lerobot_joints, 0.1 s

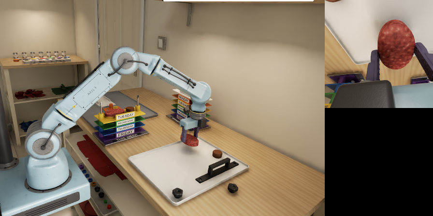R joints 15 41 -12 79 -11 72 42, 611 -217 65, -1 1 -100, -100 1 1, 57. Torso joints 468. Base. Camera -85 -870 546, 57 74 -36, 80 -59 6
{"j1.pos": 14.5, "j2.pos": 40.9, "j3.pos": -12.1, "j4.pos": 79.1, "j5.pos": -10.8, "j6.pos": 72.2, "j7.pos": 42.1, "grip.pos": 79, "t1.pos": 468.3, "forward.pos": 0.0, "left.pos": 0.0, "turn_left.pos": 0.0}

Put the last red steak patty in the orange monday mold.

{"j1.pos": 13.7, "j2.pos": 40.1, "j3.pos": -12.2, "j4.pos": 79.7, "j5.pos": -11.0, "j6.pos": 72.6, "j7.pos": 42.7, "grip.pos": 66, "t1.pos": 468.5, "forward.pos": 0.0, "left.pos": 0.0, "turn_left.pos": 0.0}
